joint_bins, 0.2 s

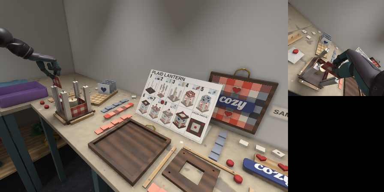R joints -87 19 -56 138 -124 14 151, 412 156 251, 18 -8 -98, 98 11 18, 0, tips 15 40 124, 24 54 125, 7 53 125, -10 42 56, -22 42 51. Torso joints 777. Base. Camera 239 -646 466, 67 62 -41, 69 -72 4

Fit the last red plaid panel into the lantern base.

139 130 138 127 119 129 134 0 128 128 128 128 128 128 128 128 128 128 128 128 128 128 128 128 128 128 128
